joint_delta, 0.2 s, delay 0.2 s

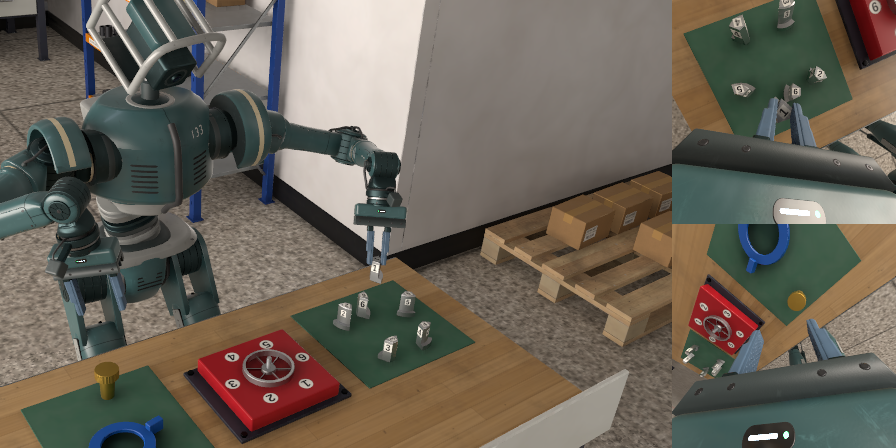R joints 72 65 -48 114 -83 104 -98, 413 -284 212, 11 19 -98, -56 -80 -22, 62. L joints 4 72 5 120 -97 79 -7, 421 348 123, 39 -28 -88, -58 -81 0, 19. Torso joints 401. Base. Camera 1562 -747 1071, -67 57 -48, 60 79 10

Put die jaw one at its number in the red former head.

R497502500501499497499500 L807405259491469600552481 T501 B500500500
